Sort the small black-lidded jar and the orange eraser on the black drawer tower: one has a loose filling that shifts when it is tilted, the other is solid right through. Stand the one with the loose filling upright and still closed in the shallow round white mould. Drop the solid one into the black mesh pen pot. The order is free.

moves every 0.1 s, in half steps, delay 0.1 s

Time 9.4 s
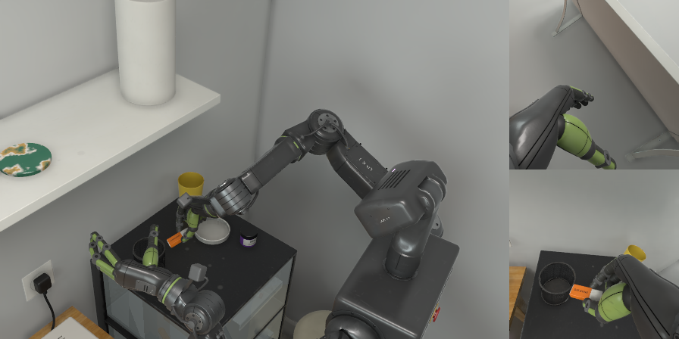C537 R476744507476596488455500589007t517532624i516563625m506545563r490543556l478541551e558687544 L454702461463483591592507538096t515512623i521394624m504394625r487393622l472396602e508783403

R420496491510494482500t501517494i502483494e443538422
R443502494509496488500t501518493i502481493e454548441
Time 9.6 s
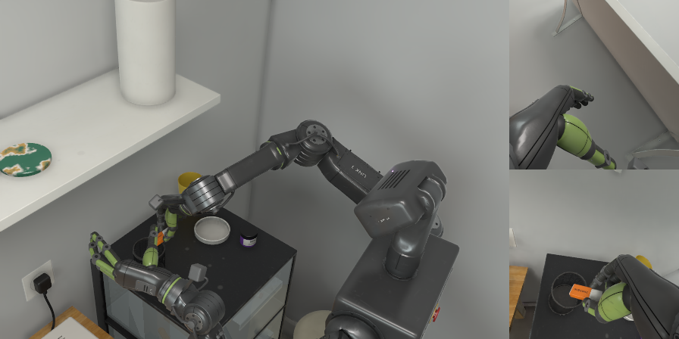C537 R466743505485598491453501588007t517532624i516563625m506545563r490543556l478541551e550689534 L454702461463483591592507539096t515512623i521394624m504394625r487393622l472396602e508783403

R472504500t501518494
R493500504l500501500
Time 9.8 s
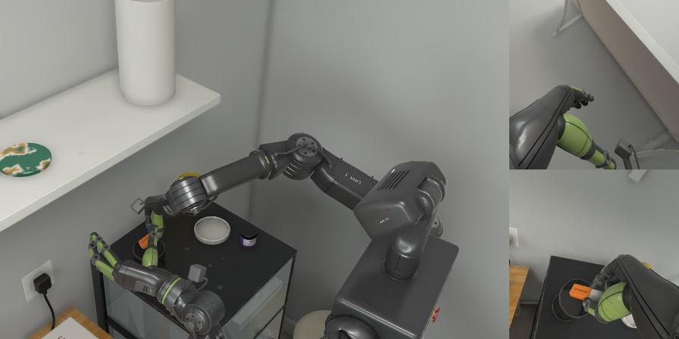C537 R460744505490599493451501587007t517533623i515563625m506545563r490543556l478541551e545694527 L454702461463483591592507538096t515512623i521394624m504394625r487393622l472396602e508783403

Rt501515495i503484495
Rt500508498i501491498
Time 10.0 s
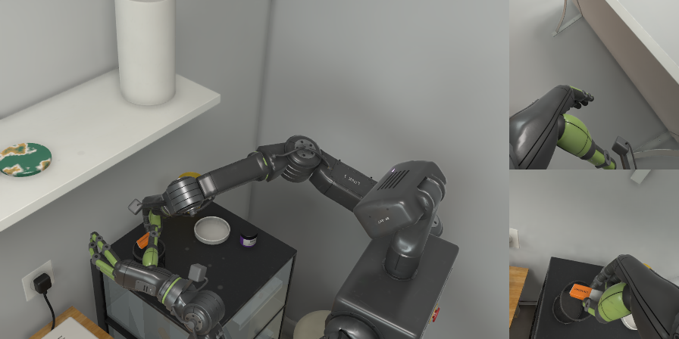C537 R460744505489599494452500587007t517532624i515563625m506545563r490543556l478542551e544695526 L454702461463483591592507538096t515512623i521394624m504394625r487393622l472396602e508783403

Rt500506498i501493498
hold
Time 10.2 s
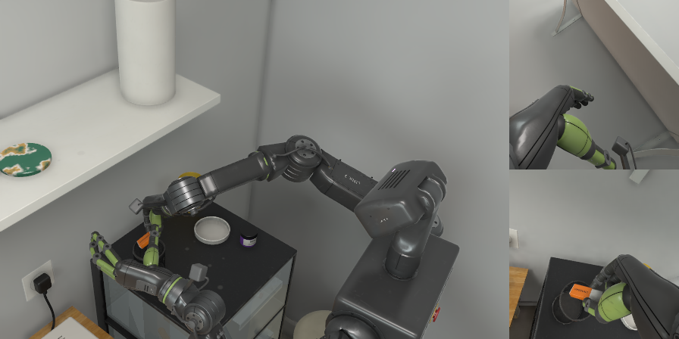C537 R460744505489599494452500588007t517532624i515563625m506545562r490543556l478542551e545695526 L454702461463483591592507538096t515512623i521394624m504394625r487393622l472396602e508783403

R504510500
R504532500e490532506
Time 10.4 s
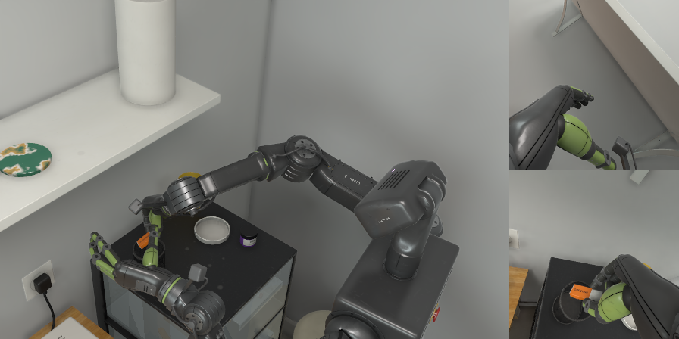C537 R460744505489599494452500588008t517531624i515563625m506545562r490543556l478542551e544695526 L454702461463483591592507538096t515512623i521394624m504394625r487393622l472396602e508783403

R504544500e487548510
R503544501e489548509
